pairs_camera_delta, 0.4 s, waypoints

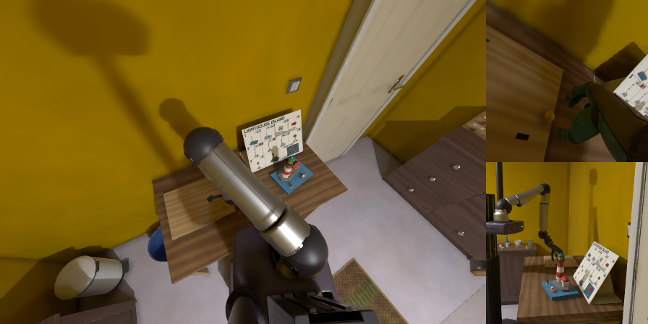R -80 174 939, 1 56 83, -21 -81 55, 47, tips 15 16 125, 23 78 126, 6 78 125, -10 40 66, -22 39 60. Base. Camera 1752, 0 -56 -83

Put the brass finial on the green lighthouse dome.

position x=-17 y=+14 z=+6 rotation rx=-0.1 ry=-0.3 rz=+0.0 thumb thumb_x=+0 thumb_y=+0 thumb_z=+0 index index_x=+0 index_y=+0 index_z=+0 middle middle_x=+0 middle_y=+1 middle_z=+0 little little_x=+0 little_y=+0 little_z=+0
